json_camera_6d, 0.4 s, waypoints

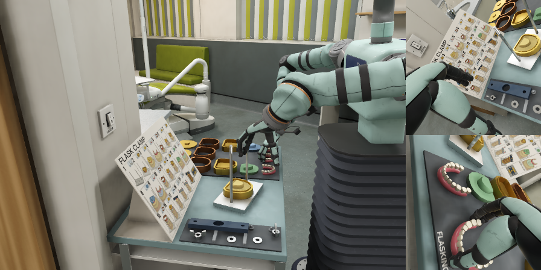R 300 103 1443, 4 94 35, -87 21 -45, 61, tips 13 2 105, 18 75 106, 3 77 105. L 140 55 800, 4 94 35, 71 22 -67, 81, tips 13 10 103, 18 -89 104, 3 -90 105. Base. Camera 1396, -4 -94 -35
{"right": {"position": [0.300, 0.103, 1.443], "rotation": [0.492, 0.285, -0.823, -0.870, 0.206, -0.448], "gripper": 0.061, "thumb": [0.013, 0.002, 0.105], "index": [0.018, 0.075, 0.106], "middle": [0.003, 0.077, 0.105]}, "left": {"position": [0.140, 0.055, 0.800], "rotation": [0.705, -0.275, 0.653, 0.708, 0.221, -0.671], "gripper": 0.081, "thumb": [0.013, 0.010, 0.103], "index": [0.018, -0.089, 0.104], "middle": [0.003, -0.090, 0.105]}, "base": [0.000, 0.000, 0.000]}

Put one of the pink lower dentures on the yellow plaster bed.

{"right": {"position": [0.293, 0.080, 1.407], "rotation": [0.492, 0.285, -0.823, -0.870, 0.206, -0.449], "gripper": 0.047, "thumb": [0.013, 0.013, 0.106], "index": [0.017, 0.069, 0.106], "middle": [0.003, 0.072, 0.105]}, "left": {"position": [0.140, 0.055, 0.800], "rotation": [0.705, -0.275, 0.653, 0.708, 0.221, -0.671], "gripper": 0.081, "thumb": [0.013, 0.010, 0.103], "index": [0.018, -0.089, 0.104], "middle": [0.003, -0.090, 0.105]}, "base": [0.000, 0.000, 0.000]}
